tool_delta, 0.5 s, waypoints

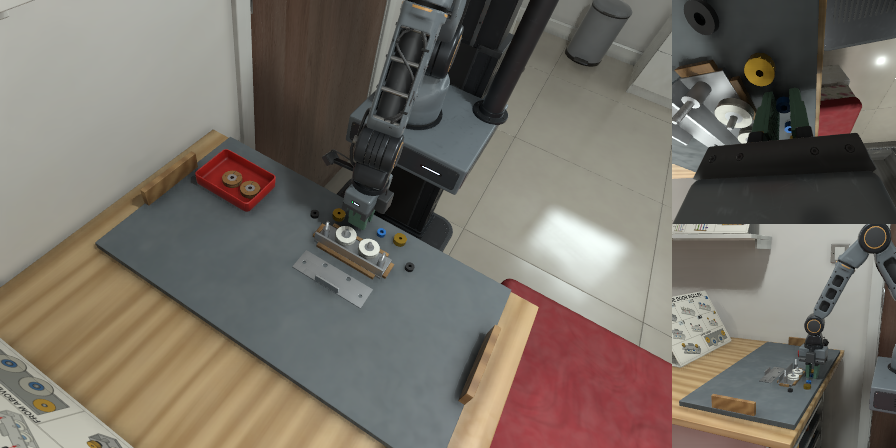R 133 690 566, 0 100 -1, 53 1 85, 16. Camera 726, 9 78 62, 99 -12 0

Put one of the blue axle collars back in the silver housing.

R500449463500500500484
